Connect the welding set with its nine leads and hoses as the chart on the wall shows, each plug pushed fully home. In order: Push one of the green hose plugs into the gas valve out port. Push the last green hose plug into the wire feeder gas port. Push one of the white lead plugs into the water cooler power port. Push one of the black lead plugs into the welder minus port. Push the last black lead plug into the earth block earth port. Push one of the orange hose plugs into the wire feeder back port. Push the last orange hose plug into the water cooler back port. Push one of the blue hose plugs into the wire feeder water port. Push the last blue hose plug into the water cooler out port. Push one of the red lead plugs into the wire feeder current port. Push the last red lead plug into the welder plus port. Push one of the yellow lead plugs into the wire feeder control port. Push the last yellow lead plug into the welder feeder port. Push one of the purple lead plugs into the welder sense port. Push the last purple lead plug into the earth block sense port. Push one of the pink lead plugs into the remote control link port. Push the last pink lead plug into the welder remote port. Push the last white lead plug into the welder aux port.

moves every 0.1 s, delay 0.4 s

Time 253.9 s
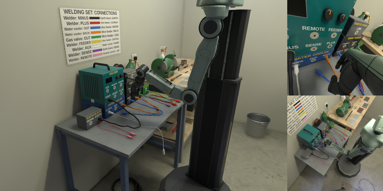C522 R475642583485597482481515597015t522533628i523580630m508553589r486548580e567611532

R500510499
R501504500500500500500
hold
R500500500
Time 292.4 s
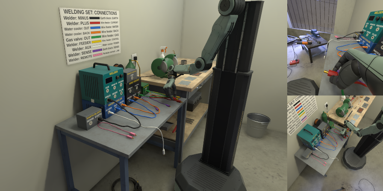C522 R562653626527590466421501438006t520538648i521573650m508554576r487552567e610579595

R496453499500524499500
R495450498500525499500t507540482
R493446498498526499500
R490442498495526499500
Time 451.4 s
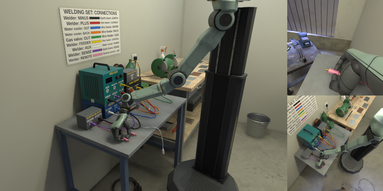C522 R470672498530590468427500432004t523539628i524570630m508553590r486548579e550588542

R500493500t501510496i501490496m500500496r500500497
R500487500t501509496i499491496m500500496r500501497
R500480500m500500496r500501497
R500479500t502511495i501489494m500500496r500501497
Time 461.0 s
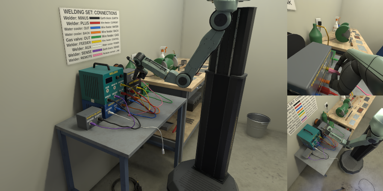C522 R486618634463591522556503583002t524540628i525569631m508555575r486552567e567595561

hold
hold
Rt500509496m500499501
hold
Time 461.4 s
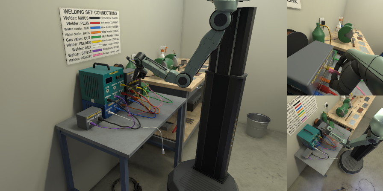C522 R485618634464591519553503585002t524540628i525569631m508555575r486552567e567595561

hold
hold
hold
hold
hold
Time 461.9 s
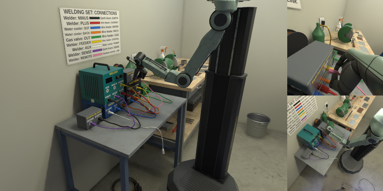C522 R485618634464591519553503585002t523540628i525569631m508554576r486552567e567595561

hold
R499500501
R498500502
R497499502
R497499502
R497500502t501510495i502489493
hold
Rt502513494i502487492
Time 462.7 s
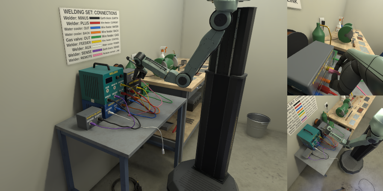C522 R485618634464591519553503585002t523540628i525569631m508554576r486552567e566595562

Rt502515493i503485491
Rt503518492i504483490
Rt503520490i504481488
Rt504522488i505479486
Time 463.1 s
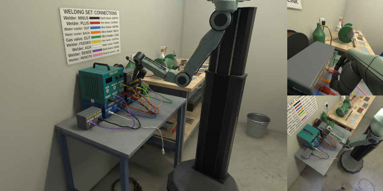C522 R484618635464591519553503584002t523540628i525568630m508554576r486552567e565594562

hold
hold
R499500500
R498499500500499500500
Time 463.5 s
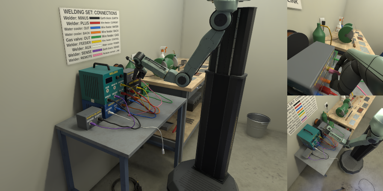C522 R484618635464591519553503585001t523541628i525568630m508554576r486552567e565594562

R495499501
R492499502
R490498502
R489498502
R488498501
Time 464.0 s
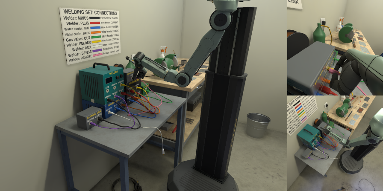C522 R484618635464591519553503585001t523541628i525568630m508554576r486552567e565594562

R488498500
R491499500
R492499501
R492499503
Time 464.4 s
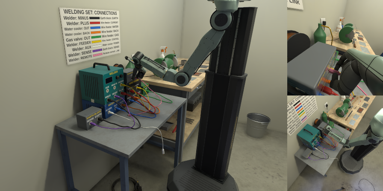C522 R482617636464591519553504584001t523541627i524569630m508554576r486552567e563593563

R494500503
R496500502
R498500501
hold
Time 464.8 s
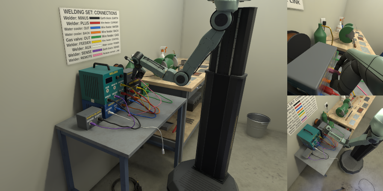C522 R482617636464591519554504584001t522542627i524569630m508554576r486552567e563593563

R498500501
hold
hold
Rt502521488
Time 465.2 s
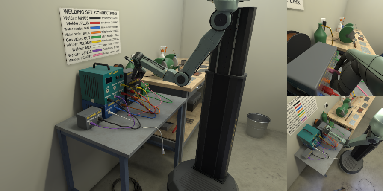C522 R482617636464591519553503585001t523541628i524569630m508554576r486552567e564593563

hold
hold
R499500500
hold
R500500500
R501500499
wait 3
